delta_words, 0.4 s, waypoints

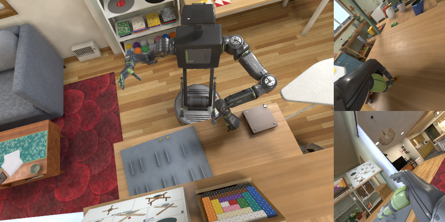R -357 1015 656, 54 8 -84, -78 -32 -54, 96, tips 15 -12 123, 21 106 124, 4 106 125, -13 107 122, -28 104 102. L 242 1282 419, 0 100 0, -78 0 62, 0, tips 15 -42 124, 16 -55 125, 7 -45 63, -10 -43 56, -22 -41 51. Base. Camera 2226, -12 91 40, 99 14 0

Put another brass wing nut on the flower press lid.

R right 1 L right 119 down 2 away 7 ccw 10t501489496i502511496m500500500r500500500l500500500 B500500500
